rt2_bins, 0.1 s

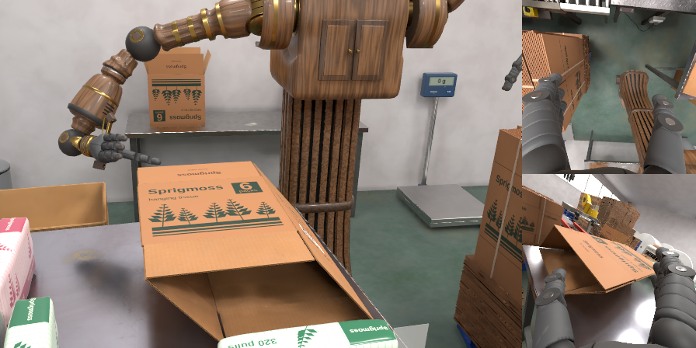R 254 -593 209, 62 78 5, 66 -55 51, 126, tips 0 -75 145, 23 74 147, 0 74 147, -23 74 147. L 435 370 421, 0 0 -100, 0 -100 0, 126, tips 0 76 145, 23 -74 147, 0 -74 147, -23 -74 147. Camera 1574 -511 669, -92 17 -37, 17 99 3

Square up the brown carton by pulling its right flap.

0 123 129 119 132 129 114 0 128 128 128 128 128 128 128 128 128 128 128 128 128 128 128 128 128 128 0 128 128 128 128 128 128 128 128 128 128 128 128
